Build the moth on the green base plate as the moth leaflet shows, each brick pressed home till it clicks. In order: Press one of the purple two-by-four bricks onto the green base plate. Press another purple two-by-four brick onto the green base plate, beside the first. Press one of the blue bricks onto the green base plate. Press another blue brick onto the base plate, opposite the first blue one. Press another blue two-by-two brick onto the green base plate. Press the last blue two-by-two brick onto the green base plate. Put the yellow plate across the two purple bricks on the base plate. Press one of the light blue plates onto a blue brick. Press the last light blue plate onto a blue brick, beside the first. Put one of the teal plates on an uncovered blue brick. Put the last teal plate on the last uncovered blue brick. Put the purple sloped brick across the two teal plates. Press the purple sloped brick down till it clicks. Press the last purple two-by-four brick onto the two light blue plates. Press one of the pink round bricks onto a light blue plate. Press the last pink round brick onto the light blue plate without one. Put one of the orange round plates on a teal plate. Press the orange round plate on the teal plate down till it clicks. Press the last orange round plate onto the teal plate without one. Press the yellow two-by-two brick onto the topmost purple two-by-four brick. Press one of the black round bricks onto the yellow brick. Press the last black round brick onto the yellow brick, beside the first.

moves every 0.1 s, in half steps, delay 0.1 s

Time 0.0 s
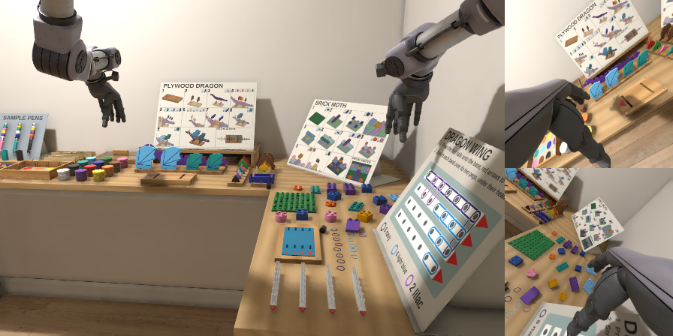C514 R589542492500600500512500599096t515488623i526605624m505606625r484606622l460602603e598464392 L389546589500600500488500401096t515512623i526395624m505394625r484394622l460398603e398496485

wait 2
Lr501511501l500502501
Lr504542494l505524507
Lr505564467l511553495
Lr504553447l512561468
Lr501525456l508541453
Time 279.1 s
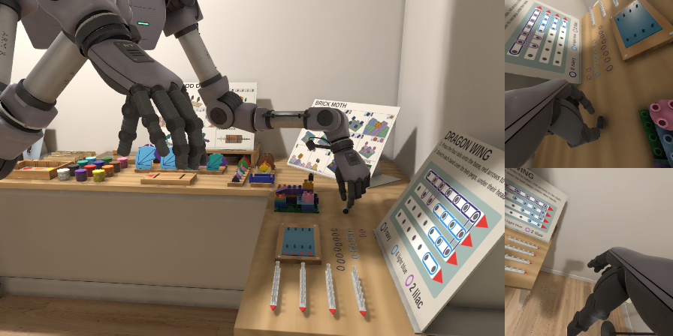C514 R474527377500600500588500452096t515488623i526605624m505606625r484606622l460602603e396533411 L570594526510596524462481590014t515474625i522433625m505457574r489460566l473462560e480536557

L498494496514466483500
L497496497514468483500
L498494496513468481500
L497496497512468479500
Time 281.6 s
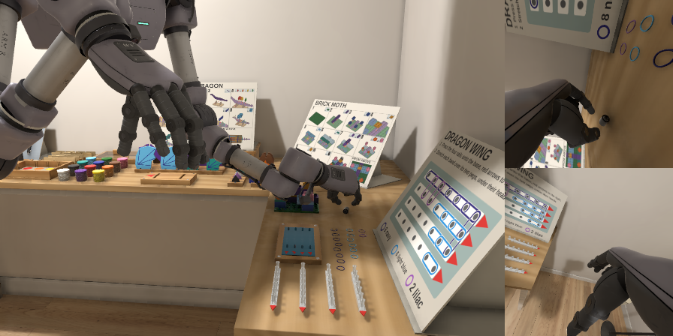C514 R474527377500600500588500452096t515488623i526605624m505606625r484606622l460602603e396533411 L569597526526570567404515522014t515474625i522433625m505457574r489460566l473462560e465540535

L498528501
L500518500497500499500
hold
L500502500
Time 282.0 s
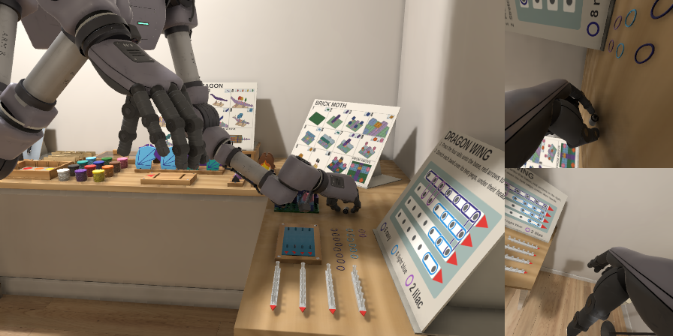C514 R474527377500600500588500452096t515488623i526605624m505606625r484606622l460602603e396533411 L569600526526571566404515522014t514474624i522433625m505457574r489460566l473462560e466539535

hold
Lt502497500i500501500
Lt502494500i500504500
hold
Lt501494500i499504500
Lt501495500i499504500
Lt501495500i500504500
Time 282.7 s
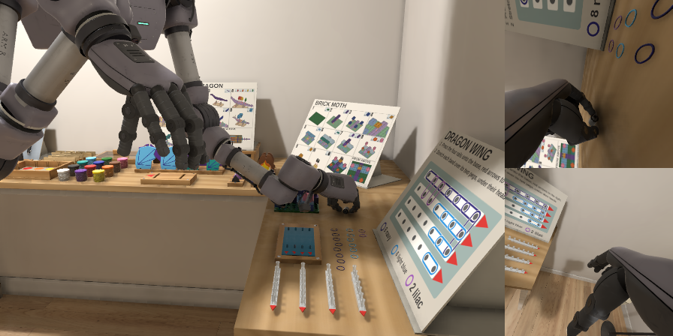C514 R474527377500600500588500452096t515488623i526605624m505606625r484606622l460602603e396533411 L569600526526571566404515522007t514469625i522437625m505457574r489460566l473462560e466539535

Lt501495500i500505500
Lt500495500i499506500
Lt501497499i500504499r500500499
Lt501493497i499508496m500500498r500500498l500500498
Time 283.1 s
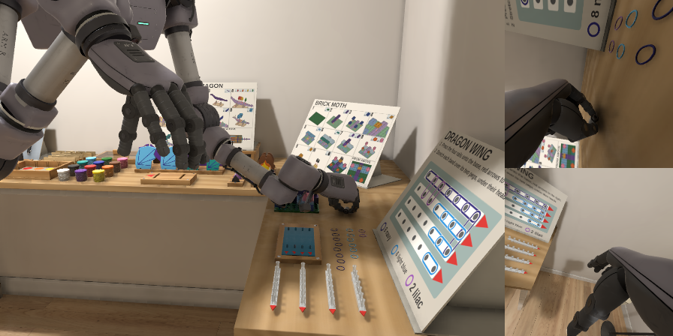C514 R474527377500600500588500452096t515488623i526605624m505606625r484606622l460602603e396533411 L569600526526571566404516522003t515466625i522439626m505457574r489460566l473462560e466539535

Lt502488496i499512495m500500497r500500497
Lm500500497r500500497l500500497
Lm500500497r500500497
Lm500500497r500500497l500500498
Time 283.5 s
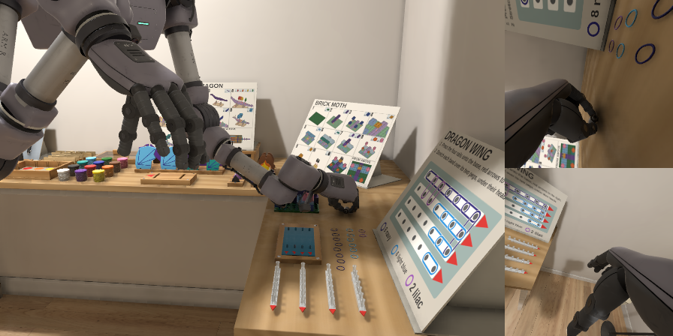C514 R474527377500600500588500452096t515488623i526605624m505606625r484606622l460602603e396533411 L569600526526571566404516522001t514464624i522440626m505456571r489460563l473462557e466539535

Lm500500497r500500497l500500498
hold
Lm500500497r500499497l500500498
hold
L498496501m500500497r500499497l500499498
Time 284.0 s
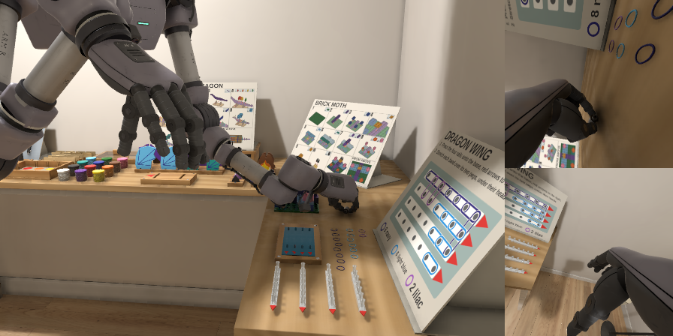C514 R474527377500600500588500452096t515488623i526605624m505606625r484606622l460602603e396533411 L569600526526571566404516522001t514464624i522440626m505456567r489460559l473462554e466539535

L498488501
L500478500t503491497i499510496m500500497r500499498l500499498
L502472499t503495498i500506498m500499498r500498499
L502468499t503496499m500499500r500499501l500499499
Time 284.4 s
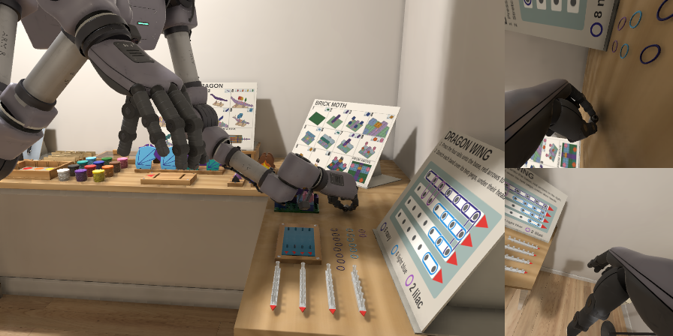C514 R474527377500600500588500452096t515488623i526605624m505606625r484606622l460602603e396533411 L569598526526571566404515522001t514464624i522440626m505456565r488459557l473461553e465540535

L501466502498500501500i500505499m500500502r500500502l500499501
L502474505489498505500t501495499
L504488509478498510500m500500502r500501502
L505494511470500511500
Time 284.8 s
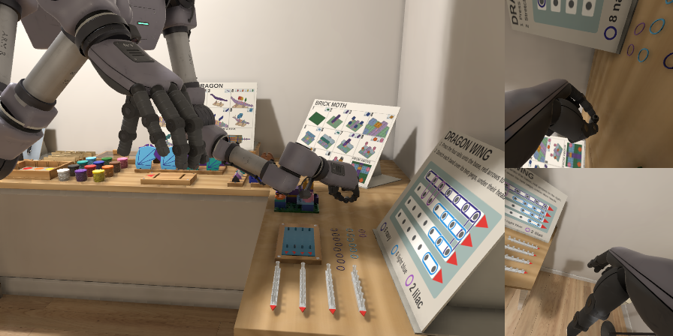C514 R474527377500600500588500452096t515488623i526605624m505606625r484606622l460602603e396533411 L569592526525573563403515521003t515465624i522440626m505456565r488458558l472460553e463540536

L503496512468500512500l500501501
L502498510468500512500
L505498511470500511500t501494498
L505498511468500512500
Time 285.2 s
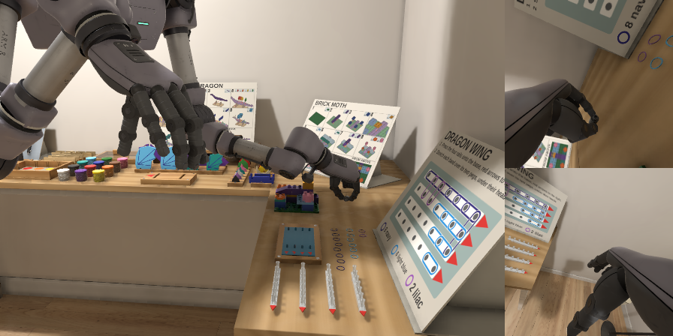C514 R474527377500600500588500452096t515488623i526605624m505606625r484606622l460602603e396533411 L569592528517589543402510518003t515465624i522440626m505456566r488459559l473461554e463541543

L505498511468500512500
L504498509468500512500
L503498512471500513500
L503500512469500514500
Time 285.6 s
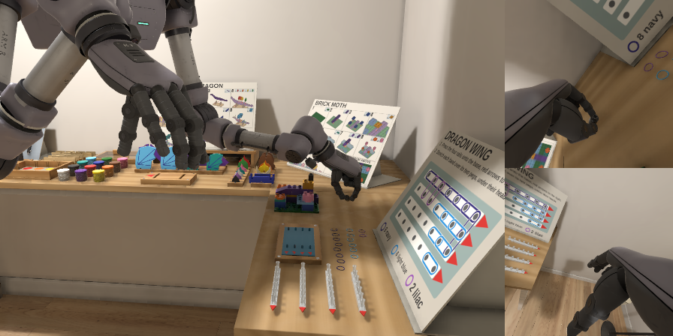C514 R474527377500600500588500452096t515488623i526605624m505606625r484606622l460602603e396533411 L570592529509597523401505516002t514465624i522440626m505456566r488459559l473461554e466540551

L505500511468500512500
L505500511468500512500t501494498i499507497
L503500512468500512500t501495499i499506498m500500499r500499499l500499499
L503500512468500512500t502494498i500507497
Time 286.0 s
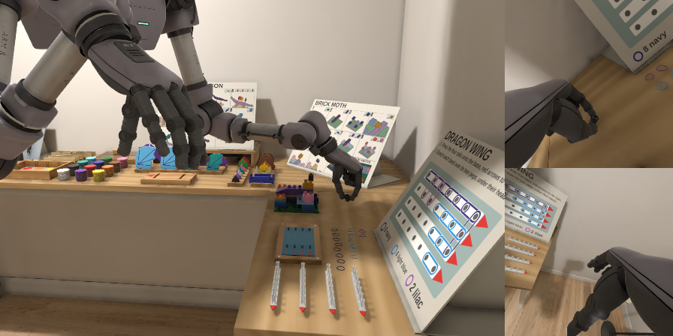C514 R474527377500600500588500452096t515488623i526605624m505606625r484606622l460602603e396533411 L570592531501600503401500516002t514465624i522440626m505456566r488459559l473461554e469539558

L503500512468500512500t502495499i500506498
L505502511468500512500t502493498i499507498
L505502511468500512500t502492498
L505502511466500513500t501493498
